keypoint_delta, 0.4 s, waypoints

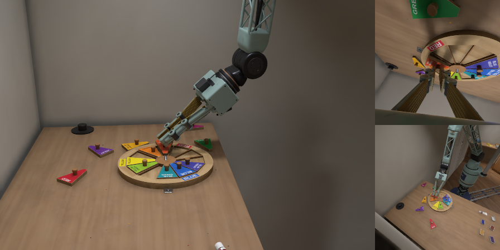R -63 512 1268, -74 65 -18, 32 10 -94, 13. Base. Camera 577, 0 35 94, 100 0 0

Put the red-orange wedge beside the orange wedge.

R501506497504501486496497509
